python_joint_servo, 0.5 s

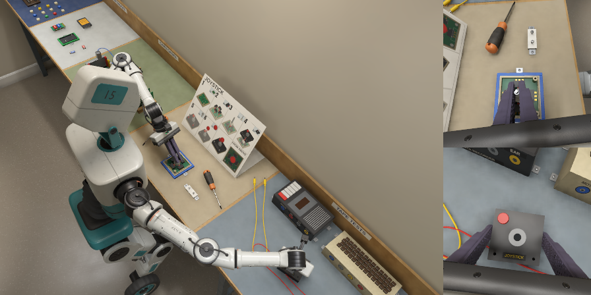R joints 81 71 -72 37 -82 82 -56, 487 -682 20, 32 12 -94, 36 -93 0, 97. L joints 102 37 -99 133 -96 52 23, 333 -20 59, 12 -52 -84, -97 -24 0, 8. Torso joints 288. Base. Camera -99 -915 1483, 36 48 -80, 83 -55 5
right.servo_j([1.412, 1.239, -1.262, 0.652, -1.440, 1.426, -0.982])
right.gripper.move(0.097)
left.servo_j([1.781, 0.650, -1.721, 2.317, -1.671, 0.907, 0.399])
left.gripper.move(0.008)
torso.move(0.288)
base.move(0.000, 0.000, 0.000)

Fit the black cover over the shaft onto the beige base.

right.gripper.move(0.087)
left.servo_j([1.767, 0.659, -1.730, 2.263, -1.552, 0.881, 0.136])
left.gripper.move(0.000)
